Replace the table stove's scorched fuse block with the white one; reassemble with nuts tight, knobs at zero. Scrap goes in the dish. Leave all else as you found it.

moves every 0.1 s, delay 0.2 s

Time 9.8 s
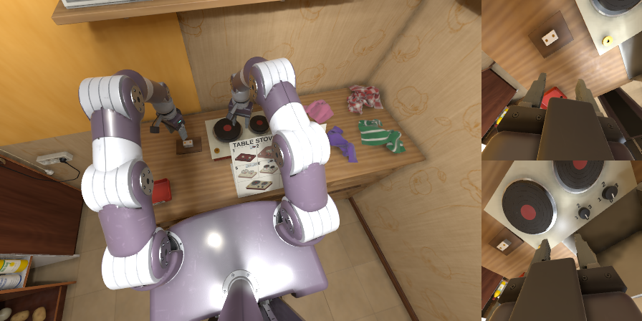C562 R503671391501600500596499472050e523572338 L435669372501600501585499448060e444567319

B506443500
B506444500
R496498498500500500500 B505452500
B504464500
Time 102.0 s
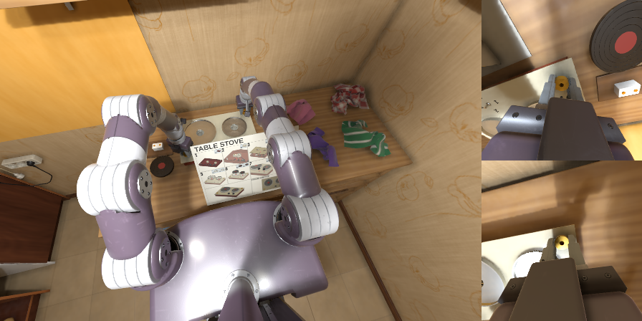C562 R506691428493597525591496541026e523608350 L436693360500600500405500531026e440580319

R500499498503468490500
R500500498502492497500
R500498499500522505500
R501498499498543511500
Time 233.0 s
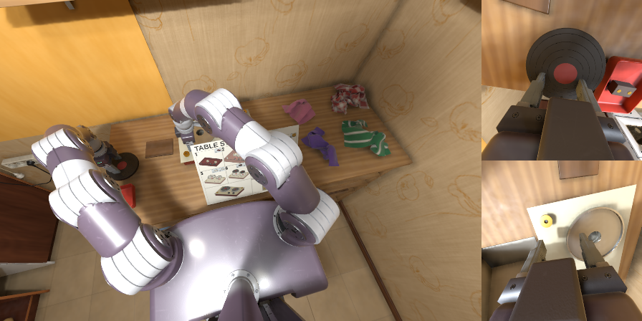C562 R443679371491599512476486596068e489582324 L357696347500600500524500403064e395597307

L514510499
L517510499
L516509499
L517510499
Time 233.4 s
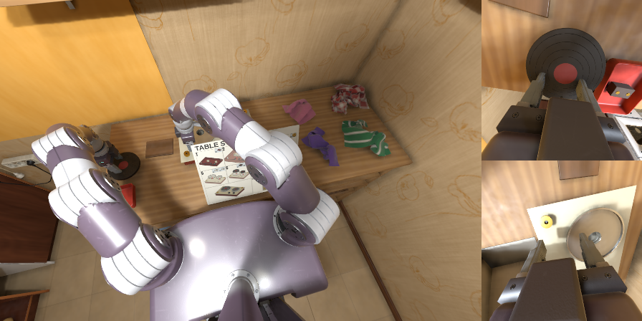C562 R443679371491599512476486596068e489582324 L360696348500600500524500403064e397595308

L516509498
L519510498
L517509499
L518509499
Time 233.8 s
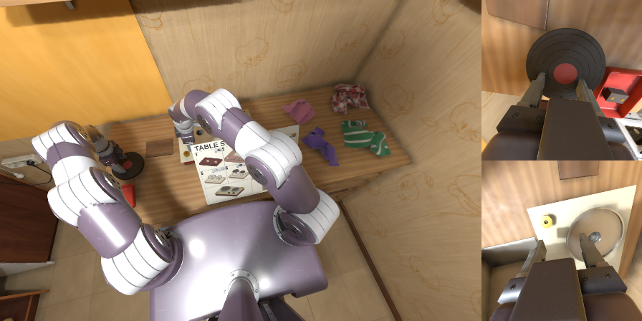C562 R443679371491599512476486596068e489582324 L366696348500600500524500403064e400592309

L517509499
L517509498
L518509498
L517509498
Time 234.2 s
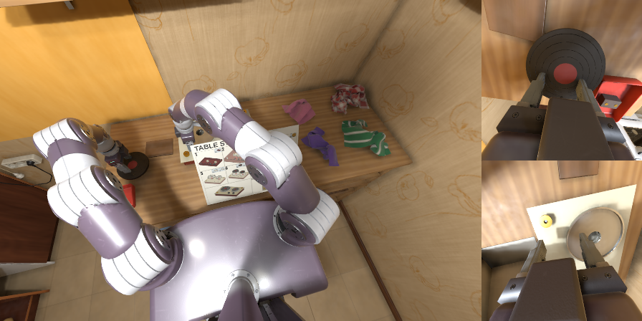C562 R443679371491599512476486596068e489582324 L371696348500600500524500403064e402590310

L517509498
L517509498
L517509498
L518509498
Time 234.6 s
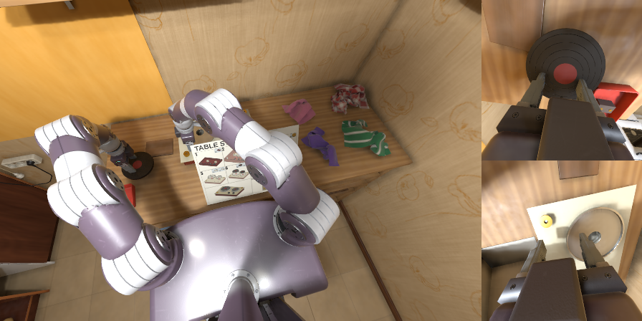C562 R443679371491599512476486596068e489582324 L376695348499600500524500403064e405587310

L516509498
L516509498
L516509498
L518509498
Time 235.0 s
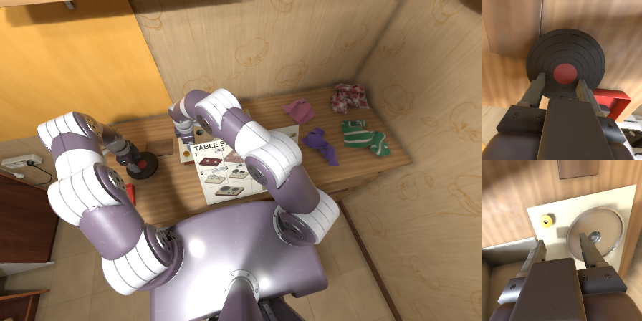C562 R443679371491599512476486596068e489582324 L382695348499600500524500403064e408586311

L517509499
L516509499
L516508498
L517508498
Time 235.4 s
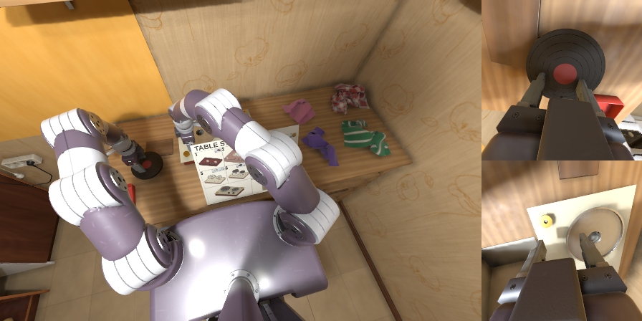C562 R443679371491599512476486596068e489582324 L387695349500600500524500403064e411584312

L516509498
L516508498
L516508498
L513508498
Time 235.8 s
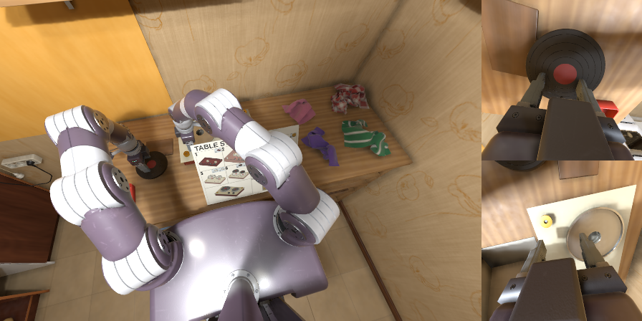C562 R443679371491599512476486596068e489582324 L393695349500600500524500403064e414582313

L511508498
L512508498
L510508498
L507508498
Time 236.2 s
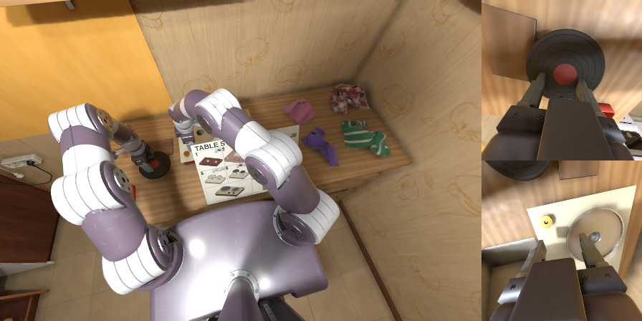C562 R444679371491599512476486596068e489582324 L397696349500600500524500403064e416582313

L505509498
L504509498
L503508498
hold
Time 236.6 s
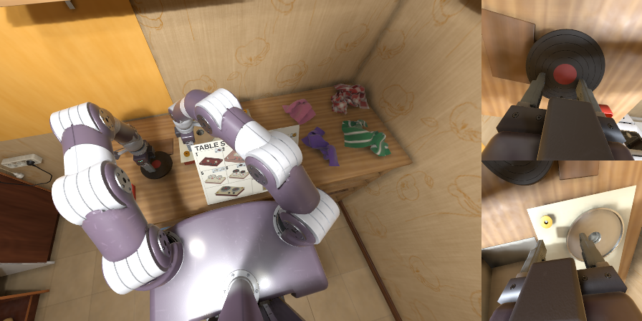C562 R444679371491599512476486596068e489582324 L398695349499600500523500403064e417582313

hold
R492501493500500500506 L504503498
R481503485499500500500 L503497498
R470505475498500499500 L499487497
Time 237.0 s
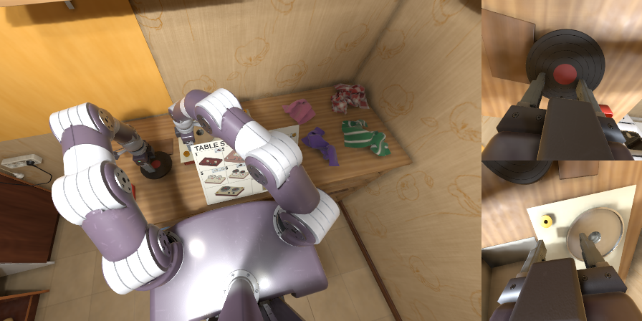C562 R443679370491599512476486596068e488582323 L397695348500600500523500403064e416581313

R463507469498500499500 L491476496502499500510
R464508469498500500500 L479472491503499501500
R471510474498500500500 L470477488503500501500
R482509485 L467491489502500501500
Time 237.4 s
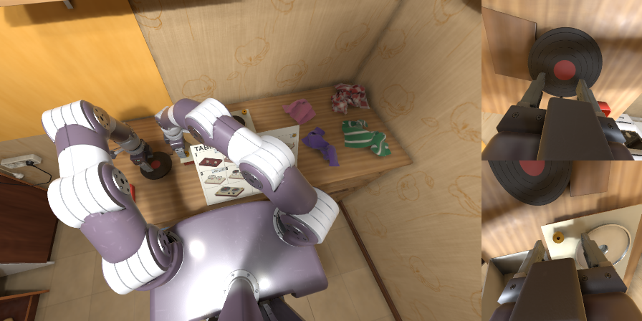C562 R430682359492599510476489596074e480589317 L395689346500600501524501403074e415575308

R493507494 L471505491502499501500
L483510494
L494507497
R502499499 L500503498500500501500
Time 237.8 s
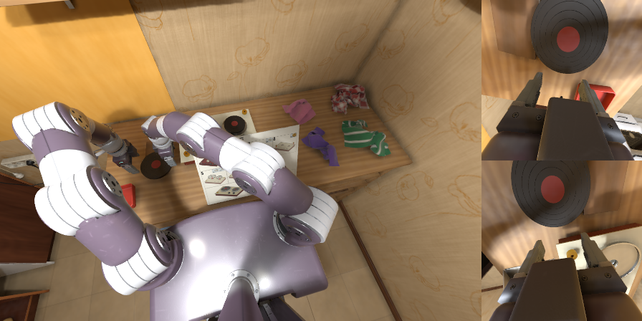C562 R423685354493599508476490597074e478593316 L383687343499600505525505403074e409576305

L501500499
hold
hold
hold
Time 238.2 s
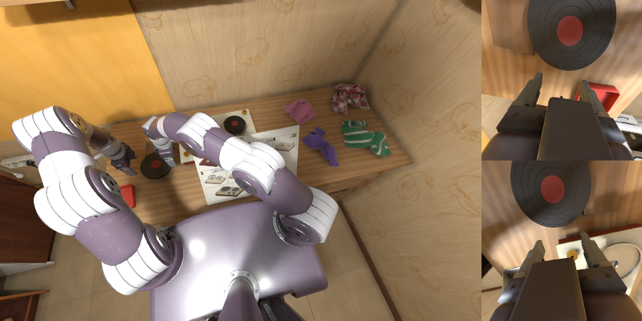C562 R423685354492599508476490597074e477593316 L382689342498600505525505403074e408577305

R498506500 L502506501
R495514500 L503513502
R495522500 L503520502
R497525500 L503521501
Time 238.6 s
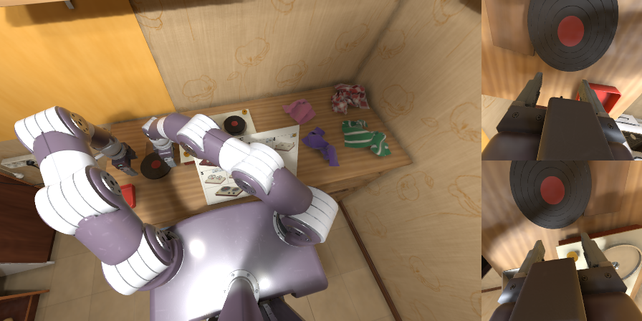C562 R422688355493599508476490597074e476597316 L382692343498600505525505403074e408579306

R497521498 L505516500
R496513497 L507509501
R495505497 L507503501
R496501498 L506500500
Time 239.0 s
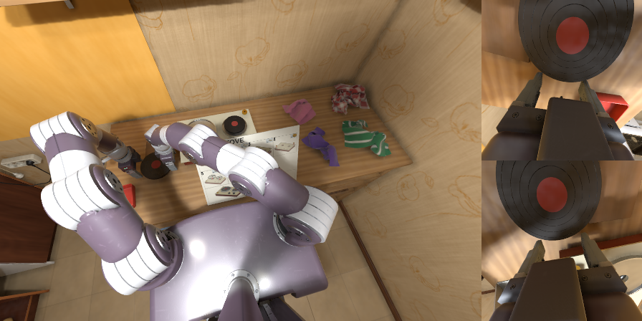C562 R420697354493599508476490597074e475606316 L384699344498600505525505403074e408584308

hold
hold
hold
R497499498 L505499501
